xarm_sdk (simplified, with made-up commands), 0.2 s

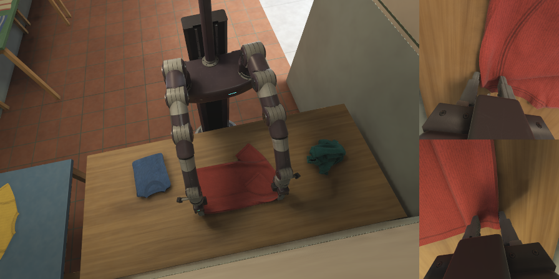R 636 -219 828, 23 1 -97, 97 -1 23, 40. L 645 209 832, 24 0 -97, -97 0 -24, 40. Base. Camera 845 -120 2073, -44 2 -90, 20 98 -7
right.set_servo_cartesian([635.5, -219.1, 828.0, 166.6, -0.6, 89.7])
right.set_gripper_position(365)
left.set_servo_cartesian([644.5, 209.1, 831.5, -166.2, 0.1, -90.2])
left.set_gripper_position(363)
base.move(0.0, 0.0, 0.0)

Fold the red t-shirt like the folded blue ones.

right.set_servo_cartesian([635.9, -219.1, 841.9, 166.6, -0.5, 89.8])
left.set_servo_cartesian([645.4, 209.6, 845.7, -166.1, 0.1, -90.2])
